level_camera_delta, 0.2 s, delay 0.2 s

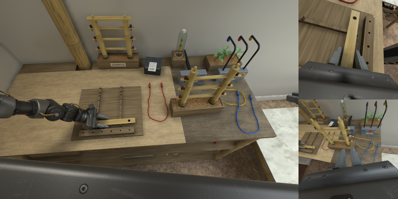R 481 397 264, -32 62 72, 91 0 41, 17. L -247 766 336, 69 72 7, 9 0 -100, 41. Base. Head 5 57. Camera 795, 0 84 54, 100 0 0

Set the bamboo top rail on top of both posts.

R500500500 L500500499500500500460 B500500500
